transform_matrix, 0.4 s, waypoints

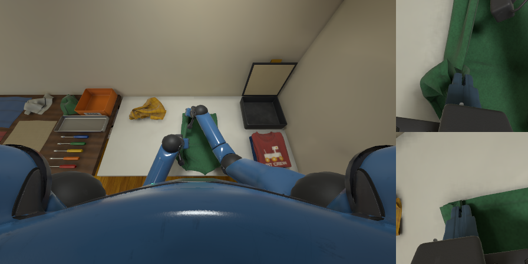R 618 67 30, 47 36 -81, 0 -91 -41, 2. L 372 85 105, 37 -8 -93, 0 -100 9, 3. Base. Head 0 63. Camera 93 0 796, 46 0 -89, 0 -100 0
right matrix: 0.885 0.002 0.466 0.618 -0.189 -0.913 0.361 0.067 0.426 -0.407 -0.808 0.030; gripper: 0.002
left matrix: 0.929 -0.001 0.370 0.372 0.032 -0.996 -0.082 0.085 0.369 0.088 -0.925 0.105; gripper: 0.003
base: 0.000 0.000 0.000
head: 0.003 1.098

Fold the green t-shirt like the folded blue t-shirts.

right matrix: 0.885 0.002 0.466 0.618 -0.189 -0.913 0.362 0.073 0.426 -0.408 -0.807 0.032; gripper: 0.017
left matrix: 0.929 0.000 0.370 0.372 0.032 -0.996 -0.081 0.086 0.369 0.088 -0.925 0.105; gripper: 0.000
head: 0.006 1.097
